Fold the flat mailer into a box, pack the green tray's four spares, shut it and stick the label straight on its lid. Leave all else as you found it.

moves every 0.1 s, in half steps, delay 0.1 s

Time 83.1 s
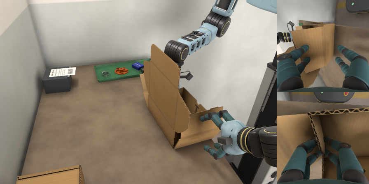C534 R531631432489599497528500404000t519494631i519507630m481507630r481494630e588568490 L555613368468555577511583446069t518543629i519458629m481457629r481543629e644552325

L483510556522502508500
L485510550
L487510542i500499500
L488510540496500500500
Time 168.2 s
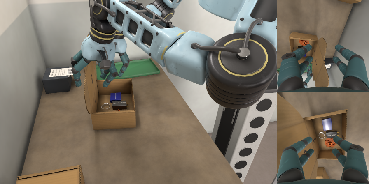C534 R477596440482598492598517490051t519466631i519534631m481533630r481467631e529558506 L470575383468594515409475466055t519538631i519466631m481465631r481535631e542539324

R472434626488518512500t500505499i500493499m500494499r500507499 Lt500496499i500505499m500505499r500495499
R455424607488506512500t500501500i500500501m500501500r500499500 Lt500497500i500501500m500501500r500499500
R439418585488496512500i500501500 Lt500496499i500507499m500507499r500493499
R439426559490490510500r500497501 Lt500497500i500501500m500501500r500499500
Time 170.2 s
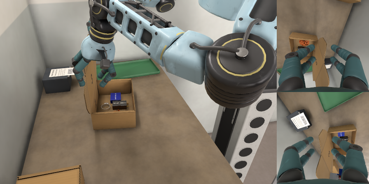C534 R462575468471594480595526484046t519469631i519531631m481531631r481469631e532549527 L469575384469594514409475468039t519528631i519472631m481472631r481528631e541539324

R464508468516476494500t500508499i500487498m500488498r500513498 L454516531484534492500t500496500i500504500m500504500r500496500
R462520466516474494500t500503501i500497501m500497501r500502501 L458534527484530494500t500491498i500513497m500513497r500488497
R468534470514478496500t500506499i500490498m500490498r500510498 L472552520488522496500t500497500i500502500m500503500r500497500
R482556480508484498500t500515495i500479492m500479492r500521492 L490564510t500494499i500509498m500509498r500491498
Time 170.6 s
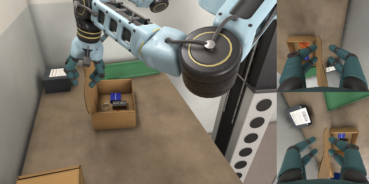C534 R456577463477596485597523499030t519476631i519522630m481522630r481478630e525548520 L462579388475596511404477485025t519521630i519480630m481480630r481521630e533538331

R494572490t500502500i500497500m500497500r500503500 L500566504t500502501i500498501m500497501r500503501
R502572496t500505499i500492498m500493498r500508498 L504556502t500498500i500504500m500503500r500497500
R504558500t500497503i500508504m500509504r500492504 L504544502t500501501i500498501m500497501r500503501
R502536502t500501501i500499501m500499501r500501501 Lt500496499i500506499m500506499r500494499
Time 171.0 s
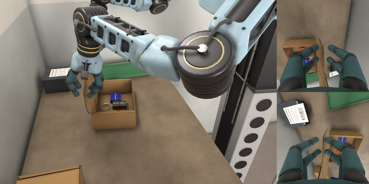C534 R455588461478597486597522505013t519483629i519512628m481513628r481488628e524549517 L461589389476597510403477489021t519520631i519483630m481482630r481518630e532541334

Rt500499502i500506503m500505503r500494503 Lt500499501i500499501m500500501r500500501
R502506500t500503499i500496499m500496499r500504499 L502502498t500495498i500508497m500507498r500493498
Rt500500501i500503501m500503501r500497501 Lt500498501i500500501m500500501r500499501
Rt500503499i500495499m500496499r500505499 Lt500495499i500508498m500507498r500493498
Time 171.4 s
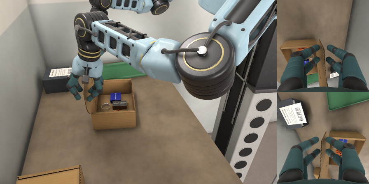C534 R454592461478597486597523504014t519484630i519514630m481514630r481486630e525550517 L461592389476597510403477489014t519516630i519486630m481485630r481515630e533542334

Rt500500501i500502501m500502502r500498501 L502500500t500500501i500497501m500498501r500501501
Rt500504499i500494499m500495499r500506499 Lt500495498i500507498m500507498r500493498
Rt500502500i500500501m500499501r500500501 Lt500501500i500497501m500497501r500503501
Rt500506498i500492497m500491497r500509497 Lt500497499i500505499m500505499r500496499
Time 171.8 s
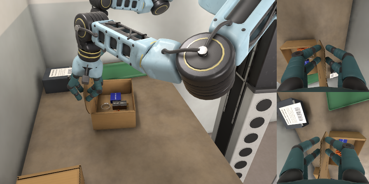C534 R455592461478597486597523504010t519486630i519512630m481513630r481488630e525550517 L461592389476597510403477489008t519513630i519489630m481488629r481511629e533542334

Rt500501501i500502501m500501501r500498501 Lt500492497i500513494m500512495r500488495
Rt500505498i500492497m500492497r500508497 Lt500485493i500522488m500522489r500479489
Rt500509496i500485493m500486493r500515493 Lt500487494r500481490
Rt500516492i500475486m500475486r500525486 Lt500482490i500527482m500527482r500473482
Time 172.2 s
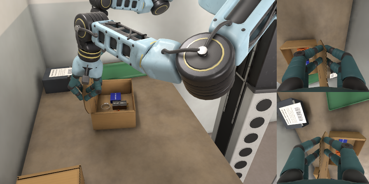C534 R455592461478597486597523504002t519490629i519508629m481509629r481492629e525550517 L461592389476597510403477489000t519509628i519494628m481493628r481508628e533542334

Ri500477487r500524486 Lr500472481
Ri500479487
Rt500516491i500476484m500475484r500527482 Lt500481489i500528480m500528480r500470479
Rt500521487i500469477m500469477r500533475 Lt500480488i500530478m500530478r500468477
R502498500502502500500t500522487i500468476m500468476r500534474e502506492 L504498500500498500500i500530477m500530477r500468476
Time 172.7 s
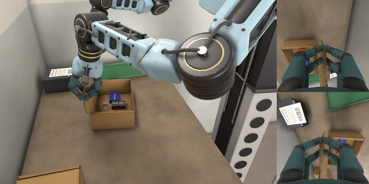C534 R455592461478597486597523504000t519492628i519505628m481507628r481493629e525550517 L461592389476597510403477489000t519508628i519495627m481494628r481507628e533542334

R506498500502512500500 L506498500500488500500t500479487
R512498500500526500500 L512498502500474500500
R520498498500550492500 L520498506502450492500
R526496494498572482500 L526498510506428484500
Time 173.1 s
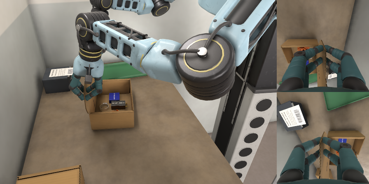C534 R455592461478597488597522496000t519492628i519505628m481506628r481494629e525551516 L462592389476597508404478481000t519508628i519495627m481494628r481507628e533542334

R530496488492590470500 L530498514512406472500
R532498484486604464500 L530498520520392466500
R532498478478612462500m500467475 L530498526528384464500e503534546
R530498474470614464500 L528498532534382468500
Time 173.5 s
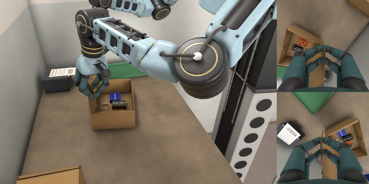C534 R460592460489599492585506448000t519492628i519505628m481507628r481494628e526554511 L466592391487599505425494434000t519508628i519495627m481494628r481506628e532545339

R530498470464612472500e537538450 L526500534540386478500
R528500468462608480500 L524502534542392489500
R528502468462596492500i500468474m500466473 L522504530540404500500t500481489m500531476
R528506468462582506500 L524506524536418510500
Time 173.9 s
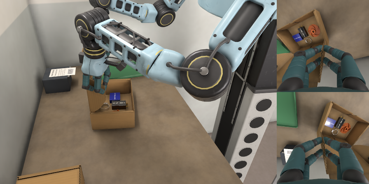C534 R464592455495597478538482409000t519493628i519506629m481507629r481495628e530559503 L470592396490597520479518404000t519507627i519495628m481493628r481506627e537552343

R536514470466560522500 L532512516530438526500i500532475m500532474r500470477
R544520475472542536500 L540518508522458540500
R552526479479524550500t500519489i500466473m500465472 L548526499513476552500
R554532481485512558500e652512526 L554532493505490560500
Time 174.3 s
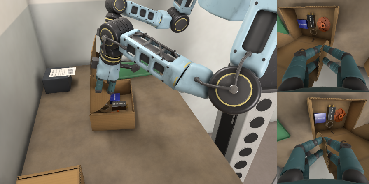C534 R469594451474591466510468406000t519494627i519506629m481508629r481495628e546566502 L474594399468591528508532406000t519507627i519494628m481493629r481505627e551558341

R554538483491502562500i500466472r500531476e650498528 L554538489497498562500t500482490m500533473r500471479
R550542485495498562500e640486524 L550542487493504562500e630494476
R546544487497494562500e626478518 L544544487491506560500
R542546487499494560500e608476507 L540546484491506558500
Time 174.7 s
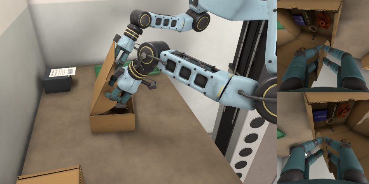C534 R477600448445575464518468407000t519494627i519506629m481508629r481496627e570567506 L482600397439575526499532405000t519507627i519494628m481493629r481505627e572559335

R536544486501494554500e590478495 L534544484489506552500
R530542488505494548500m500464471r500530477 L530542486485506546500
R524534492514490540500 L522534486480508536500
R518526496520490530500t500516492i500468475m500467475r500528480 L516528488476510526500
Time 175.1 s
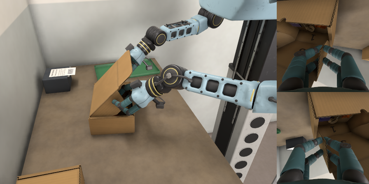C534 R481607446427557463529477407000t519494627i519506629m481508629r481496628e585564506 L486607394421557524488523403000t519507627i519494628m481493629r481505627e589559337

R512516498518492518500t500511495i500475482m500474482r500521487 L510516490480508516500
R506508498510494510500t500507498i500482490m500482490r500514493 L504508496488504508500
Rt500502499i500493497m500494497r500506498 Lt500484491i500534472m500534472
Rt500499500i500500499m500502500r500500499
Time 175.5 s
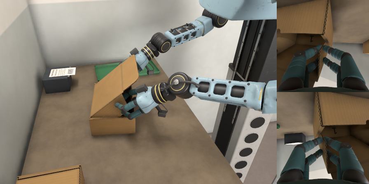C534 R483609446422552464534487407000t519494628i519507630m481507629r481494628e590563503 L488609393417552521483513402000t519505626i519493629m481493629r481506627e595559341

Rt500497500i500501500m500503500r500499500
Rt500498500i500500499
hold
Rt500495500i500506499m500505500r500495500
Rt500493502i500509500m500507501r500491501
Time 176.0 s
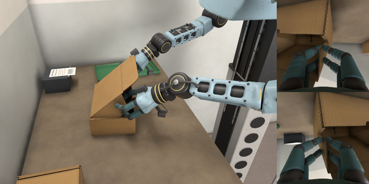C534 R483609446422552464535488407002t519491628i519510630m481511629r481492628e590563504 L488609393417552521483512402000t519506626i519493629m481493628r481506627e595559341

R500500500t500492502i500510501m500507501r500488502 Lt500485492i500535471r500471479
Rt500494502i500506501m500505501r500492502
Rt500492502i500506501m500507501r500492502
hold
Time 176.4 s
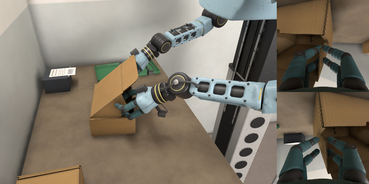C534 R483609446422552464535488407019t519483630i519519630m481517630r481482630e589563504 L488609393417552521483512402000t519506627i519493629m481493628r481506627e595559341

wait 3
Rm500501500r500499500
hold
Lt500485493i500535470m500534471r500471480
hold
hold
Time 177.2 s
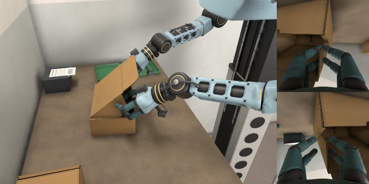C534 R483609446422552464535488407029t518477631i519522631m481523631r481477631e589563504 L488609393417552521483512402000t519506627i519493629m481493628r481506627e595559341

R514488502
R530476502
R552458507
R566446517m500499500r500501500
R559450547
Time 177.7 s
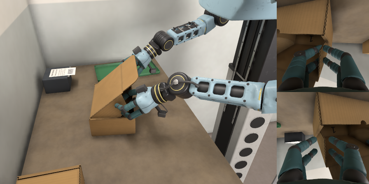C534 R487606447422552464535488407029t518477631i519522631m481523631r481477631e593561505 L488609393417552521483512402000t519506627i519493629m481493628r481506627e595559341

R537462574504500502500t500499500i500502500m500501500r500499500
R507476580520494508500
R481482570538488514500t500497500i500503500m500503500r500497500
R467484542554484521500e482502520
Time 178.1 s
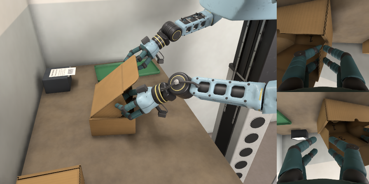C534 R494599456422552465536491407031t518477631i519523631m481523631r481477631e600553514 L488609393417552521483512402000t519506627i519493629m481493628r481506627e595559341

R464486520562482525500t500496500i500504500m500504500r500496500e480516496 Lt500486493i500535469m500534470
R466484502564482527500
R468484496566480527500t500496500i500504500m500504500r500496500
R466484492566480525500
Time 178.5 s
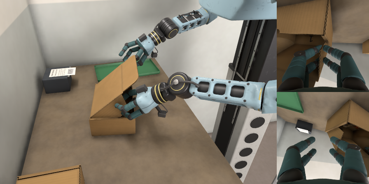C534 R488597462419552473544525414038t518473631i519527631m481527631r481473631e597555516 L488609393417552521483512402000t519506627i519494629m481493628r481506627e595559341

R466484492566480525500t500496500i500504500m500504500r500496500
R466484492566480525500
R466484492564480527500t500496500i500504500m500504500r500496500
R466486492564480525500
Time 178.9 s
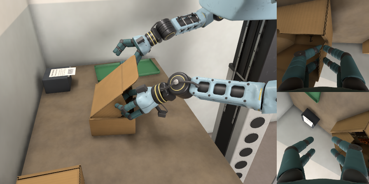C534 R483594460414548482547561436045t518469631i519530631m481530631r481470631e591558515 L488609393417552521483512402000t519506627i519494629m481493628r481506627e595559341

R466486490564480525500t500496500i500504500m500505500r500495500e464516496
R464484490566478521500e454516501
R460480488566476513500t500497500i500504500m500504500r500496500
R454476485560476495500
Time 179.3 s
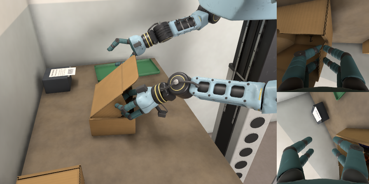C534 R477592459409540488542585468053t518465631i519534631m481534631r481466631e585561514 L488609393417552521483512402000t519506627i519494629m481493628r481506627e595559341

R450472479552480475500 Li500536468m500534469r500472481
R450470477537484454500
R456472473525488438500
R462474470515492430500
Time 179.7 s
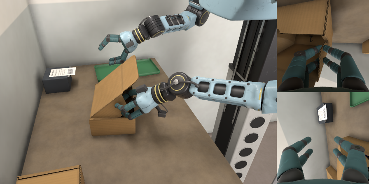C534 R469588457414551492551586500057t518463631i519536631m481537631r481463631e569564515 L488609393417552521483512402000t519506627i519494629m481494628r481506627e595559341

R466476466509494426500e367508418
R470482462507496426500e369498402
R475492452505498426500
R487512432505498426500
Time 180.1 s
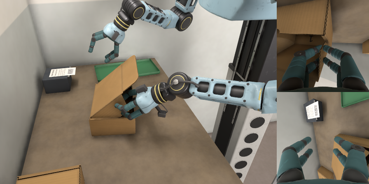C534 R463585452441581495580559508057t518463631i519537631m481537631r481463631e547566504 L488609393417552521483512402000t519506627i519494629m481494628r481506627e595559341

R501532414505500428500 Lt500489495i500533472m500532473r500474484
R515546410505498438500 L502500500t500493498i500528478m500527479r500480489
R523552422505500452500 Lt500496499i500521486m500520487r500487494
R525544450502500470500 Lt500498499i500508496m500507496r500495498
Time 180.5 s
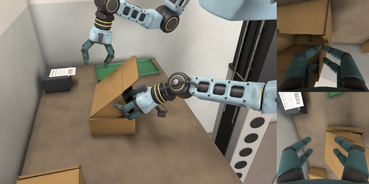C534 R462590439478597498597522509057t518463631i519537631m481537631r481463631e530561486 L488609393417552521483512402000t519507628i519494628m481493628r481506628e595559341

R522532476 Lt500500499i500499500m500499500r500501500
R516516494500500496500 Lt500502500i500497500m500497500r500502500
Lt500504500i500496500m500496500r500504500
Lt500508502i500492501m500492501r500508502
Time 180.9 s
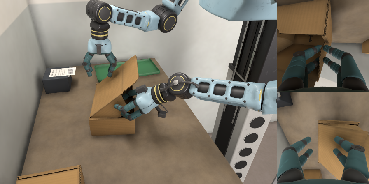C534 R466596433491600499599509510057t518463631i519537631m481537631r481463631e528560480 L488609393417552521483512402001t519508628i519491629m481491629r481508628e595559341

Lt500510502i500491501m500492501r500510502
Lt500507503i500493502m500493502
Lt500508501i500492501m500492501r500509501
Rm500501500 Lt500505501i500494501m500494501r500506501
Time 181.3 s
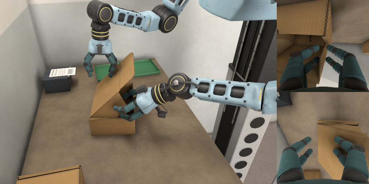C534 R466596433491600499599509510057t518463631i519537631m481536631r481463631e529560481 L488610393417552521483512402018t519518630i519483630m481483630r481517630e595559341

hold
hold
L504498500t500501500
L514488502m500499500
L528478502
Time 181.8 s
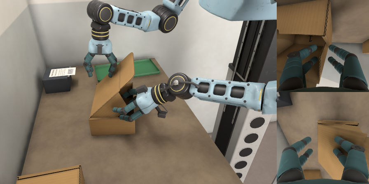C534 R466596433491600499599509510057t518463631i519537631m481536631r481463631e529560481 L488609393417552521483512402028t519522631i519478631m481478631r481522631e595559341

L550460505
L566448499i500501500m500501500r500499500
Rm500502500 L566448473i500499500m500501500r500500501
R504502502 L557458441i500501500
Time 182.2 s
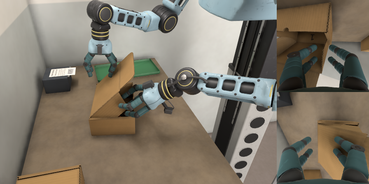C534 R466596433491600499599509510057t518463631i519537631m481536631r481463631e529560481 L494604393417552521483512402029t519523631i519478631m481477631r481522631e601556339

R510512502500500504500 L541474411t500496500i500506499m500506499r500495499
R520524502500500508500 L527486400498502498500t500495499i500509498m500508498r500492498
R528538502498500512500e542522515 L525494432486508484500t500497499i500505498m500505498r500495498
R532546504498500514500m500503501e550526519 L528496476472516468500t500503500i500496500m500496500r500504500
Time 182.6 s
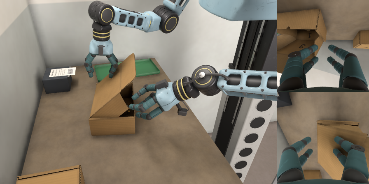C534 R467598433489599499599511509057t518463631i519537631m481536631r481463631e530561481 L502599381417552521482512402022t519520631i519482630m481481630r481519630e607544329

R530554504498500514500 L536500510461524454500t500507501i500490501m500491501r500509501
R524556504500500516500 L542504523455528445500t500507501i500490502m500490502r500510502
R518554504500500514500m500503501 L546506527453530441500t500506501i500492501m500492501r500508501
R514546504500498514500 L546506531453532441500t500506500i500493500m500493500r500507500
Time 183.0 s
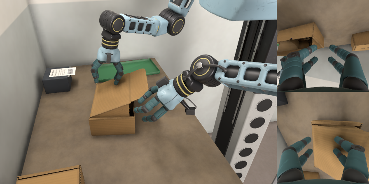C534 R471605433482598498598518509057t518463631i519537631m481537631r481463631e538564485 L507599379432571518473500404032t519525631i519477631m481477630r481524631e594537316

R510532504m500502500 L546504537453536443500i500495500m500495500r500505500
L541502545455542447500t500505500i500494500m500494500r500505500
R502506502500500502500m500501500 L535500556459550453500t500504500i500495500m500495500r500505500
L529500568464556460500t500505500i500494500m500494500r500506500
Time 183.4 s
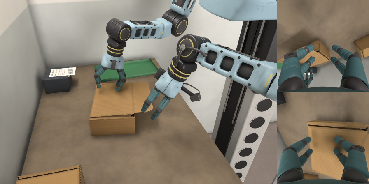C534 R472611434476597498597524510057t518463631i519537631m481537631r481463631e541566487 L515601383460592506454486412045t519531631i519470631m481470631r481530631e583545319

R502502502 L521500578472564470500t500504500m500495500r500505500
Rm500501500 L515498586478568478500t500505500i500494500m500494500r500506500
L511498590484572484500t500504500e433542569
L509498592488572488500t500505500i500494500m500495500r500505500
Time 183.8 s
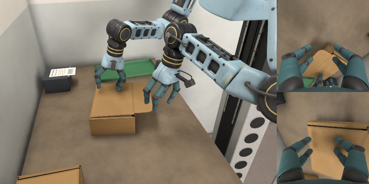C534 R472611434476597498597524510057t518463631i519537631m481538631r481463631e541566487 L519601395479598499425484436055t519536631i519464631m481464631r481536631e570556330

L509500590490570488500t500505500m500495500r500505500
L509504588490566488500t500505500i500495500m500494500r500506500
Rm500501500 L507510584492554488500t500504500i500495500
L505516580494540490500t500505500i500494500m500495500r500505500
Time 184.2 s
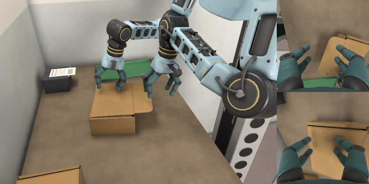C534 R472611434476597498597524509057t518463631i519537631m481537631r481463631e541566487 L520602409487599499405487471067t519542631i519459631m481458631r481542631e559561342

L505522574498524490500t500504500m500496500r500504500
L503526568500514492500t500504500i500496500m500495500r500505500
L503526554502506494500i500497500
L504520540502502496500t500502500m500498500r500502500
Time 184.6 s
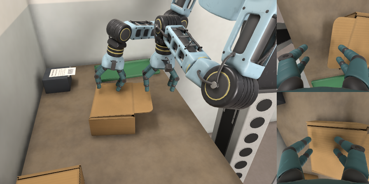C534 R472611434476597498597524509057t518463631i519537631m481537631r481463631e541566487 L521605422492600498401492489077t519547631i519453631m481454631r481546631e553564353

L504512524
hold
hold
hold
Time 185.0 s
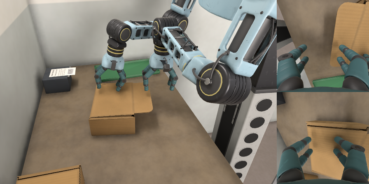C534 R472611434476597498597524510057t518463631i519537631m481537631r481463631e541566487 L521608427494600499401494490080t519549631i519452631m481452631r481548631e552564357

Rm500501500
hold
R498494492 L502506498500500498500
R494484478500504500500 L502516496500502494500
R472472462500506500500 L500526492500506492500
R445464451500506502500m500500501 L500532488500506492500
